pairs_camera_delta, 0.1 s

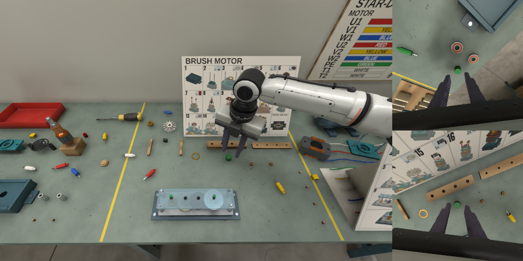R 121 69 580, 0 66 75, 86 38 -34, 38. L -761 209 449, -26 82 51, 71 52 -47, 38. Base. Head 0 48. Camera 531, 0 -67 -74

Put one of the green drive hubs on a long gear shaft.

R: position x=+0 y=+2 z=+2 | L: position x=+0 y=+0 z=+0 rotation rx=+0.0 ry=+0.1 rz=+0.1
